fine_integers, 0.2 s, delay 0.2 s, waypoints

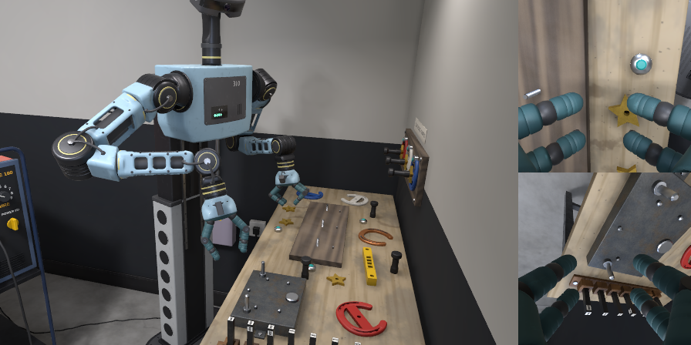R 391 -289 146, 38 -6 -92, 60 77 20, 50, tips 19 -33 131, 19 33 131, -19 33 131, -19 -33 131. L 274 164 85, 24 -6 -97, -90 -38 -20, 32, tips 19 24 109, 19 -24 109, -19 -24 109, -19 24 109. Base. Camera 947 -898 609, -58 75 -30, 79 62 3
39068,-28939,14613,9398,25816,1046,4969,1857,-3258,13135,1857,3331,13123,-1857,3332,13123,-1857,-3339,13124,27450,16404,8469,-25199,16970,-3546,3170,1857,2415,10909,1857,-2376,10910,-1857,-2376,10910,-1857,2380,10912,0,0,0

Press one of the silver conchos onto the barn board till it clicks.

39068,-28946,14613,9442,25793,1083,2319,1857,-2963,13099,1857,3036,13094,-1857,3036,13094,-1857,-3043,13095,24668,13420,5786,-25526,17738,-3039,3217,1857,2480,10889,1857,-2406,10923,-1857,-2406,10923,-1857,2409,10924,7,-51,6
